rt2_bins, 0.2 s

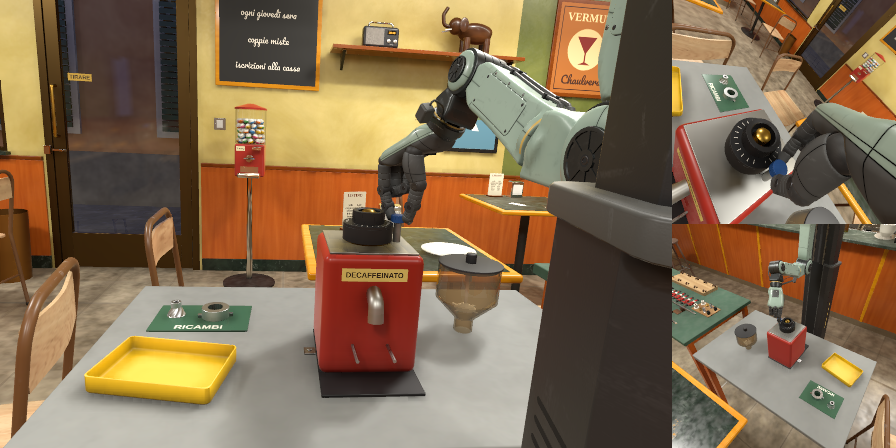R 485 193 274, 1 0 -100, 72 69 0, 8, tips 17 37 148, 21 75 150, 8 54 76, -14 51 68. Camera -325 216 418, 97 11 -21, 12 -99 5

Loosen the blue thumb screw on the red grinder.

0 128 128 128 128 129 158 255 125 122 129 127 134 130 128 128 128 128 128 128
